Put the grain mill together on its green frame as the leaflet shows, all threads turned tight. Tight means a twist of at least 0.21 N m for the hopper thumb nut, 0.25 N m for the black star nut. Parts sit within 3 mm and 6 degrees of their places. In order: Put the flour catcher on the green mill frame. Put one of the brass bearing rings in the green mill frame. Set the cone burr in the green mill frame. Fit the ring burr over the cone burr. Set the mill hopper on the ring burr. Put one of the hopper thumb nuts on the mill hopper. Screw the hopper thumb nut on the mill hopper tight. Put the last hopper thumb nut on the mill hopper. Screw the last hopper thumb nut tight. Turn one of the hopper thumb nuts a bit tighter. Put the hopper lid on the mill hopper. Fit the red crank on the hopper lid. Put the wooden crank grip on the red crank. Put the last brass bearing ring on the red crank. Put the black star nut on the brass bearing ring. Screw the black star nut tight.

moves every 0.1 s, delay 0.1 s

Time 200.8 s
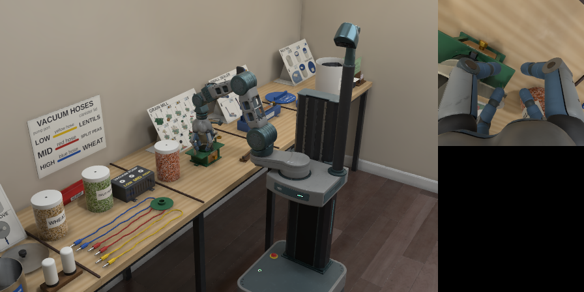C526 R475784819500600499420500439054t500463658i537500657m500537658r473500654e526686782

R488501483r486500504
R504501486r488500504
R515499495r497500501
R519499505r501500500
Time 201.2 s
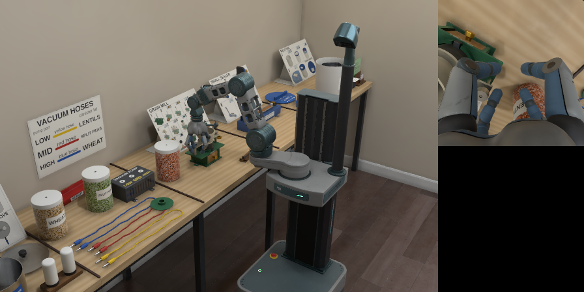C526 R473785812500600500421500438054t500463658i537500657m500537658r460500658e527685778

R513500508r503500499
R505500503
hold
hold
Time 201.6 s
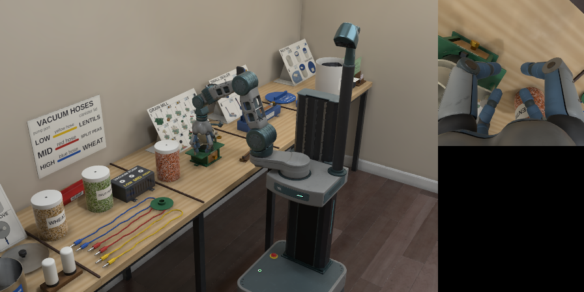C526 R477785814500600499421499438054t500463658i537500657m500537658r462500658e529685779

hold
R507500507
R512500513
R506500517
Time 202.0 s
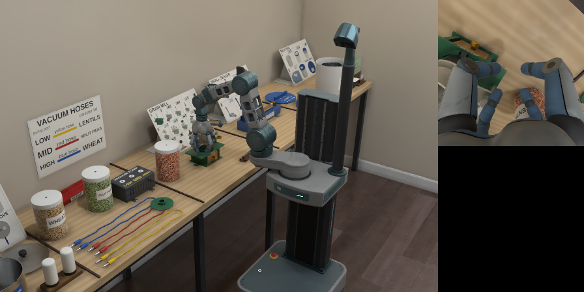C526 R479785816500600500421500438054t500463658i537500657m500537658r462500658e530685780

R493500514
R484500503
R482500492
R479500485
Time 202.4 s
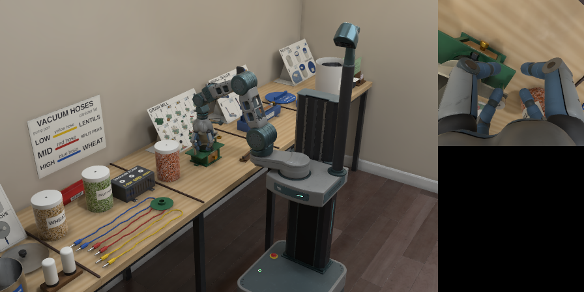C526 R477785820501600499421500439054t500463658i537500657m500537658r469500656e527686782

R477500483r490500503
R488501484r486500504
R504501485r487500503
R516499494r497500501
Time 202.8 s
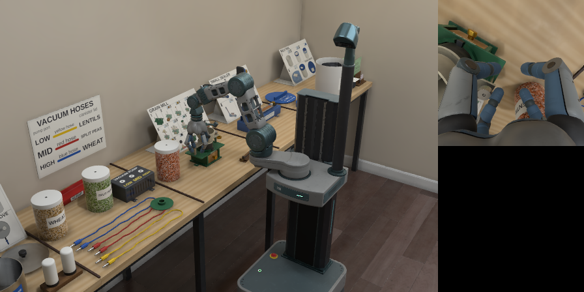C526 R471785814500600500421500438054t500463658i537500657m500537658r462500658e526686779

R520499506r502500500
R520500515e513496509
R517500517
R505500516r501500499
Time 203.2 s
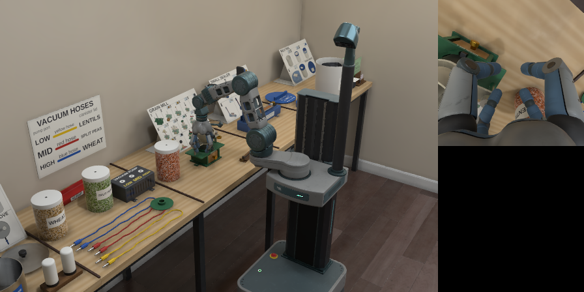C526 R479785816500600500421499438054t500463658i537500657m500537658r462500658e531684781

R492500513
R485501503
R483500493
R478500485
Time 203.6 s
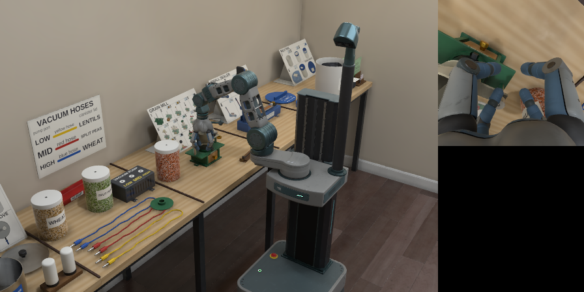C526 R477785820500600499421500439054t500463658i537500657m500537658r469500656e528686783

R477500483r490500503
R489501483r486500504
R504501486r488500504
R515499495r498500501
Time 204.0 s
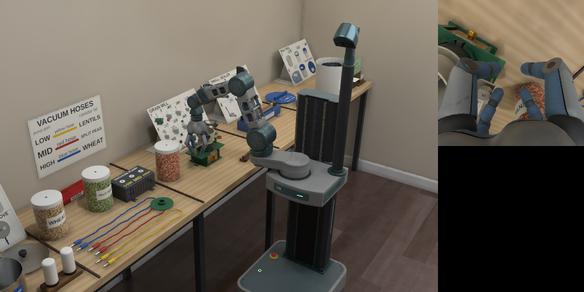C526 R471785813500600500421500438054t500463658i537500657m500537658r462500658e526686779

R519499507r502500500
R520500515r503500499
R517500516
R505500515
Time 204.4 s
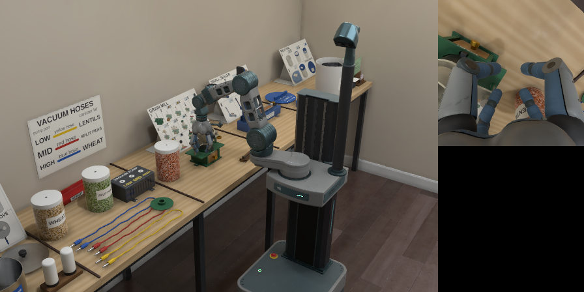C526 R479785816500600499421499438054t500463658i537500657m500537658r462500658e531684781

R493500513
R485500504
R483500493
R478500485
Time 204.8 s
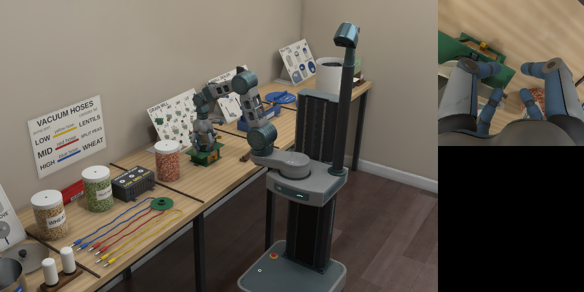C526 R477785820501600499421500439054t500463658i537500657m500537658r469500656e528686783

R476500483r491500503
R488501483r486500504
R504501485r487500503
R515499495r497500500
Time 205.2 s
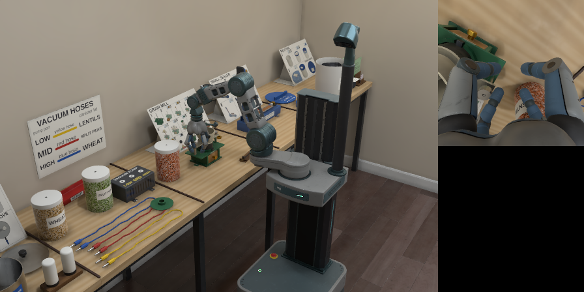C526 R471785813500600500421500438054t500463658i537500657m500537658r463500658e526686779

R519499507r502500499
R520500515
R517500516
R505500515
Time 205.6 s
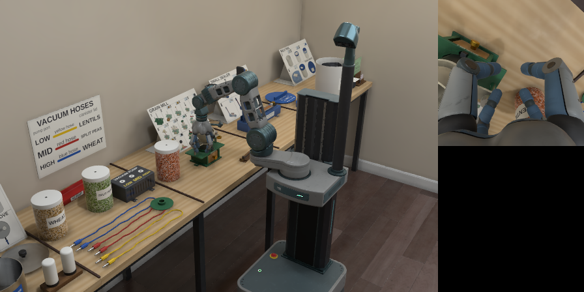C526 R479785816500600499421499438054t500463658i537500657m500537658r462500657e531684781

R493500514
R485500504
R483500492
R478500484
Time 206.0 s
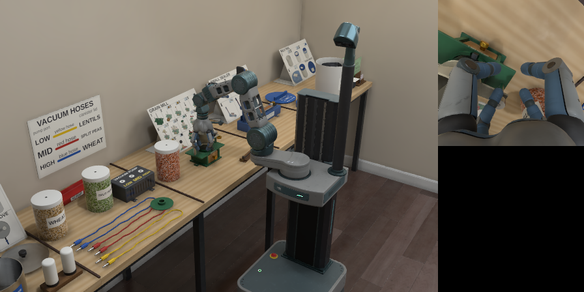C526 R477785820501600499421500439054t500463658i537500657m500537658r469500656e527686783

R477500483r491500503
R488501484r487500504
R504501486r488500504
R515499494r497500501
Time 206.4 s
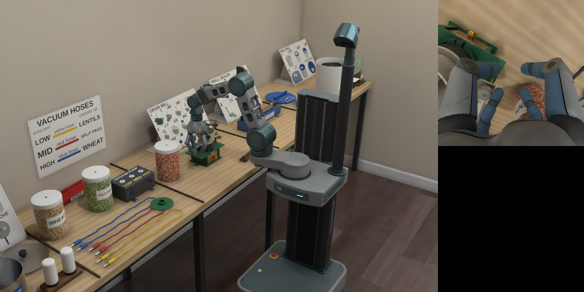C526 R471785814500600500421500438054t500463658i537500657m500537658r463500658e526686779

R519499505r501500500
R513500508r503500499
hold
hold
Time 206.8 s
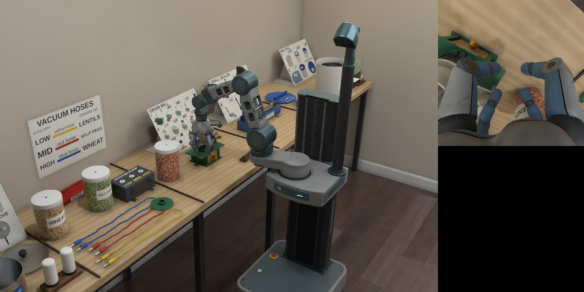C526 R477785815500600499421499438054t500463658i537500657m500537658r462500658e529685779

hold
hold
R507500507
R512500513
